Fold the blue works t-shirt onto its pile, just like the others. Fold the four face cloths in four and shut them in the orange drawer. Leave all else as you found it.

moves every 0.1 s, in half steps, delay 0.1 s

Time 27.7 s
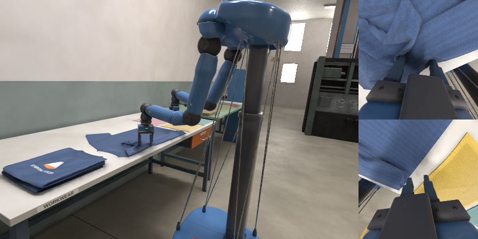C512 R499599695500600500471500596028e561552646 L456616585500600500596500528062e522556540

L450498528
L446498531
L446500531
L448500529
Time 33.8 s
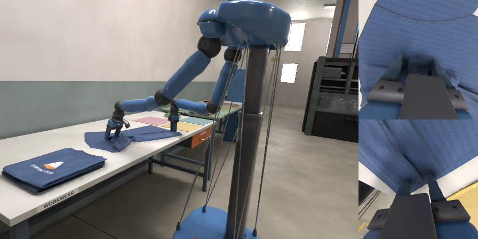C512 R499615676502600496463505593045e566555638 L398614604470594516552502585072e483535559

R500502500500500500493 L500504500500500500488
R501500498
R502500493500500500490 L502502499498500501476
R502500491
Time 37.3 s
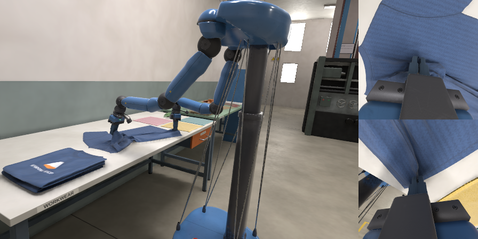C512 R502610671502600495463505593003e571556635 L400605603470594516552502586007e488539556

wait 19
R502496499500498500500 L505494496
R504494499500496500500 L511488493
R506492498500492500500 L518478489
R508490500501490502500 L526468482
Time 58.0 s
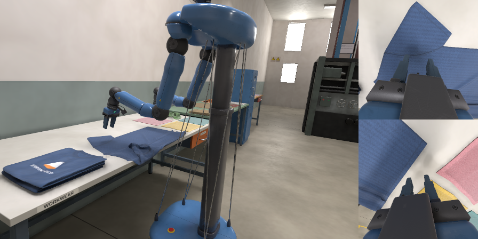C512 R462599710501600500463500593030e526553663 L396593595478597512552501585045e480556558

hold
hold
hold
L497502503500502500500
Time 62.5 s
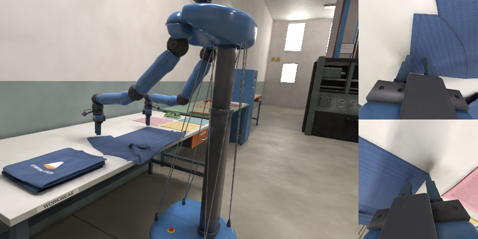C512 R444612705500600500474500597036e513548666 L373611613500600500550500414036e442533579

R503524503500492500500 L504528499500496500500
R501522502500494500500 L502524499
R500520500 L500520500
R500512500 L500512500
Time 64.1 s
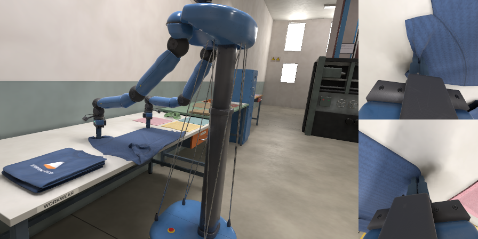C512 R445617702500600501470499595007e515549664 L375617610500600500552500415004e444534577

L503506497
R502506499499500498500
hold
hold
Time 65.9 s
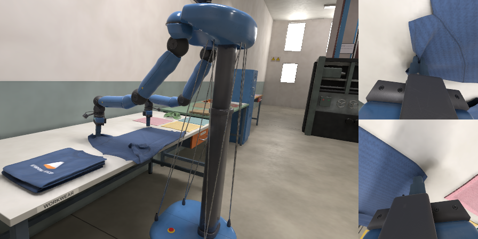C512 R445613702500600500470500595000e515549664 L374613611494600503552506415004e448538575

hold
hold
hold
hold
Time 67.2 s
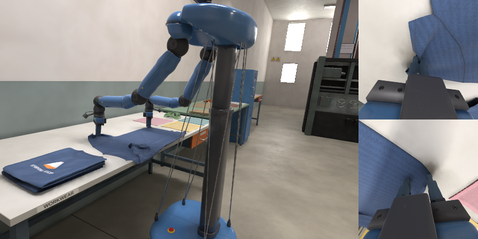C512 R446615699501600500470500595042e517550663 L374613611494600503552506415004e448538575

R500516500
hold
R502506499500500500490
R502508499500500500490
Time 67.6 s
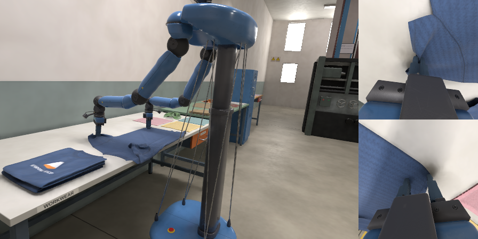C512 R446617699500600500470500595042e516550663 L374613611494600503552506415004e448538575

R502508499500500500490
hold
hold
hold
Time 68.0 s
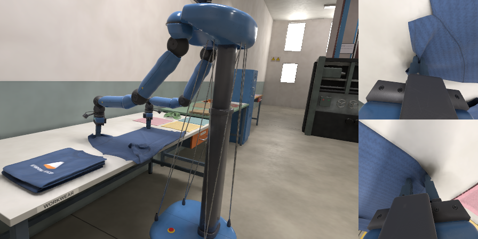C512 R446617699500600500470500595032e516550663 L374613611494600503552506415004e448538575

R501508498498500501491
R503506495
R504508493500500500490
R504508491
R506506490499500498490
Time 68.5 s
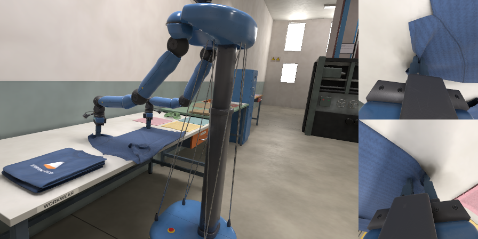C512 R446617699500600500470500595023e517550662 L374613611494600503552506415004e448538575

R506508490499500498490
R506508490498500501491
R506508490498500501494
R504508493
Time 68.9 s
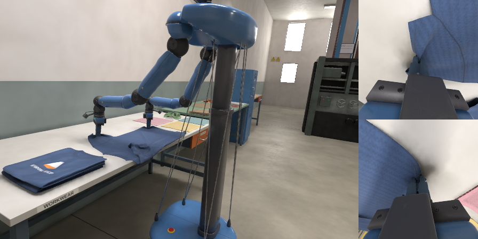C512 R447617697500600500470500595004e518551661 L374613611494600503552506415004e448538575

R504508493
hold
hold
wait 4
R501500498 L497498503502500501500
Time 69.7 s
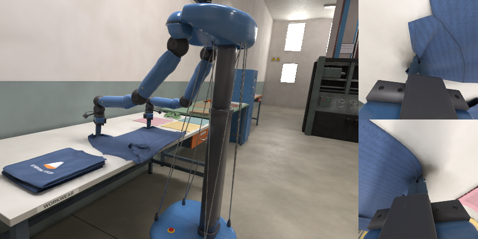C512 R447617696500600500470500595004e518551661 L374613611494600503552506415004e448538575

R501492502 L493498504504500505500
R496486507499500498495 L487496506505500511500
R492482510500500500500 L484494509506500515500
R489484513 L478492512509500516500
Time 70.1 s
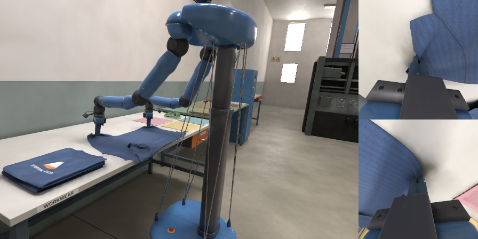C512 R446615697500600500470500595004e518551661 L372612612488599506551511415004e449539574

R487490514 L475492513511500518500
R483494515 L469492515513500523500
R481496515 L466494513513500525500
R485498512 L470494512512500522500
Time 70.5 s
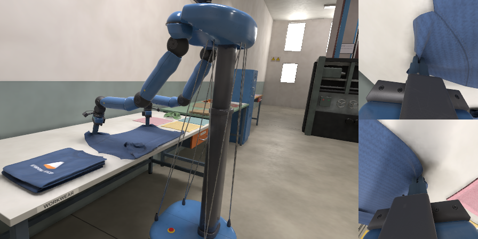C512 R443613700500600500470500595003e515549663 L366611615473595514548526417004e452542573

R488498509 L478494510509500516500
R493498506 L489496505505500509500
hold
L500500500
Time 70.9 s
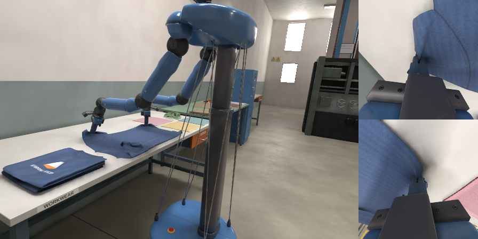C512 R441613702500600500470500595003e512547665 L362610617465591520546535418004e454543572

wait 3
R502498499500498500500 L501494498500498500500
R502496499500494500500 L503488497502496501500
R504492499501490502500 L507478496502494501500
R506490498502488501500 L509466495504492499500
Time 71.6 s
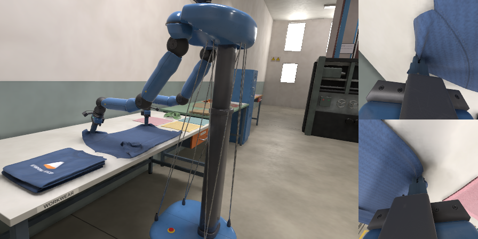C512 R441613702500600500468500595003e512547665 L362609616464591520547536419004e455544571

R507486496503482503500 L514456492506490500500
R509484495503476503500 L522448488506486500500
R511480495503472503500 L531440483508484500500
R515480494503470503500 L538436479510482499500
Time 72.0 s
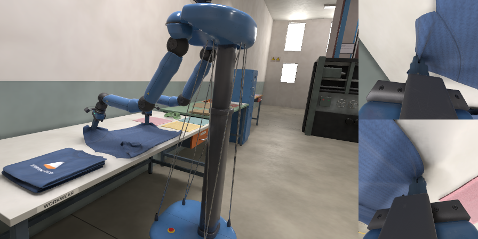C512 R442610701498600502456497590003e515549663 L365600615462590520553539425004e460547569

R516482491503470503500 L545438475510480497500
R518482491504470505500 L549442474510480497500
R518484491505468505500 L553450473510482497500
R522488490505468503500 L558456470510482497500
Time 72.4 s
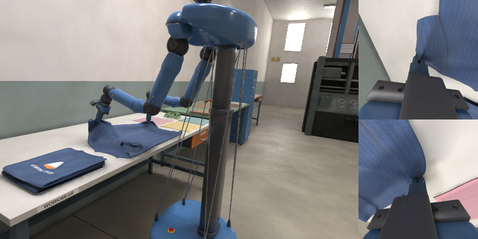C512 R446605700494600503437494577003e520552661 L375586610460589521563544436004e469552564

R522490490505470503500 L561462467510482497500
R522492490505470505500 L563468466509482495500
R524494489505470505500 L565476466509482495500
R523496487507472502500 L567482465507482496500
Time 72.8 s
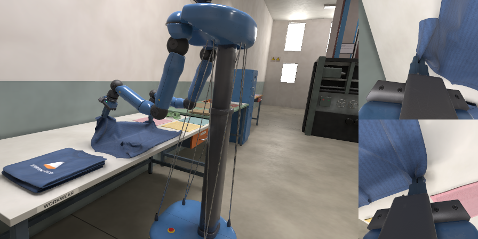C512 R450603697490599505420489560003e527554657 L388577602459588522572547449004e479555559

R522498488507472502500 L569490464507484496500
R522500490507472502500 L571498464509484495500
R524504489507472504500 L569506463509482493500
R522506490507472504500 L569514463507482494500
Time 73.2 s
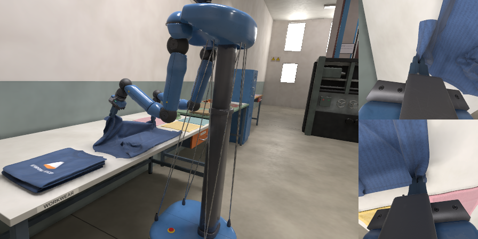C512 R455603695486599508410484540003e534556654 L403575594458588523579547461004e493558553

R522508490507472502500 L567522465507484494500
R520510490507472502500 L563528466507484494500
R520514490507474504500 L559536467507484494500
R518516491509474504500 L557542468507484494500
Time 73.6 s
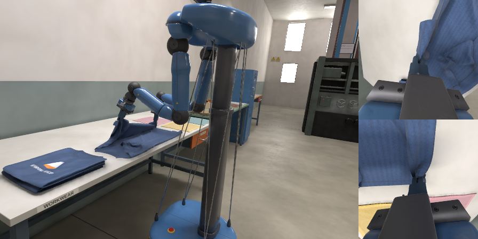C512 R460605692482598510404481519003e541557650 L417579586459589522585545475004e510557546

R518518491509474502500 L554548471507484494500
R516518491509474502500 L551554474505484495500
R513520494509476502500 L546560477505484495500
R511522495509476502500 L540562479505484495500
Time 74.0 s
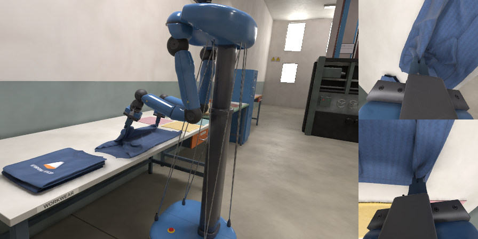C512 R464608691478597512402478499003e548558646 L429590580461589521590542488004e526553541

R508520498507478502500 L531560483505486495500
R508518498507482502500 L523554487505488495500
R504514499507486502500 L516544491503490495500
R502512499504488501500 L511536493501494498500
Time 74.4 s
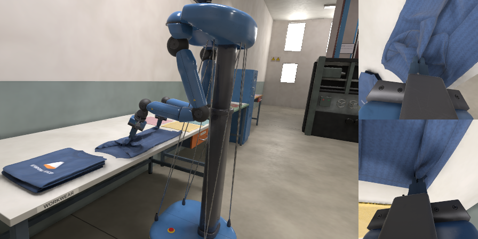C512 R466613690475596514404477482003e552558644 L436603576462590521592539499004e534550539

R502508499502492501500 L507524496501496498500
R502504499502496499500 L503514497
R502502499502498499500 L502506499500498500500
R500502500
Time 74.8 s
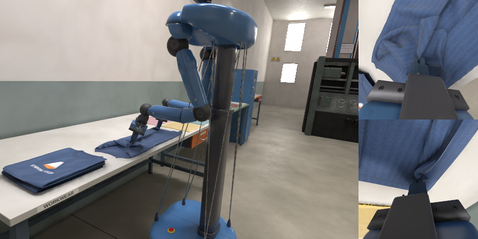C512 R466615690473595515406477475003e553558644 L438609575463591520593537503004e535549539

hold
hold
hold
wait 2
R500496500 L498492501500502500500
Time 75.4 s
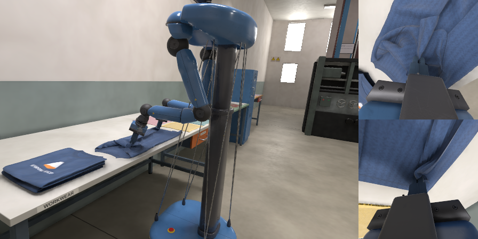C512 R466615690473595515406477475003e553558644 L438609575463591520593537503004e536549538

R498492501498502499500 L497482503499504502500
R498488501498506499500 L491466507497508505500
R497482503496510499500 L486454510498512507500
R493478504495512497500 L479446514496514507500
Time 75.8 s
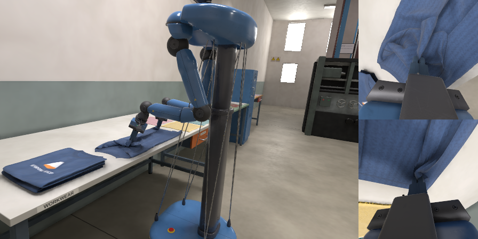C512 R466613690474596514405477478003e552558644 L437603576462590521592540498004e535549538

R491478505495514495500 L474442518494516508500
R489480505493516496500 L468444521493518506500
R487480506493518498500 L463448523495516505500
R485482506493518498500 L457450526495516505500
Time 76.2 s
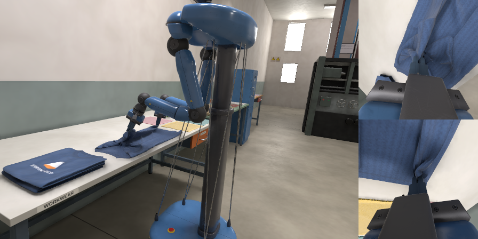C512 R464608691478597512403479491003e548558646 L431591580459589522589544485004e530552539

R483482507493518498500 L454450527493516504500
R482484509493520496500 L444452532491516505500
R478484512493522496500 L435454536493516504500
R475484513493524496500 L430458538493516504500
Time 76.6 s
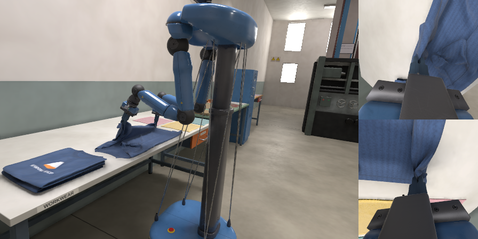C512 R460604693481598510402481506003e542557649 L419580587459588522584546472004e515556544

R475488513493524498500 L426466539493516504500
R475494513495522497500 L424480542493516504500
R475498513495520497500 L424492542495514504500
R475500513495518497500 L426502539495514504500
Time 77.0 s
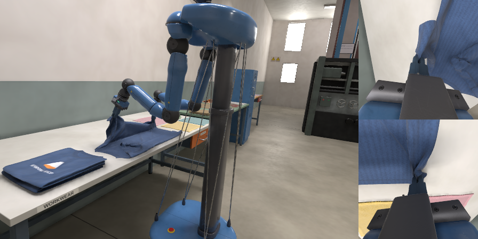C512 R454602696485599508404484524002e534556653 L403575596459588522579547460004e495558552

R477500513495516497500 L429506536495512504500
R484500509498510499500 L456504522497508503500
R496500501 L491500505
R512498492502494501500 L535496482502494499500
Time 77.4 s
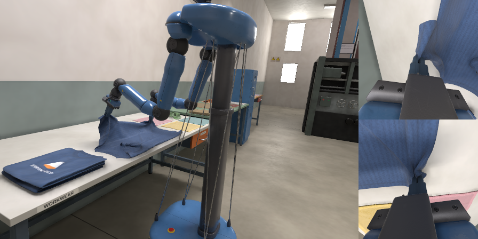C512 R450603698488599507407486533002e528554657 L391576602459589522575546453004e482556558

R525496487503486503500 L567492465506488498500
R529498486505482503500 L580496459508486498500
R527500486505480503500 L578502460507486496500
R525506487505478503500 L574516461507484496500
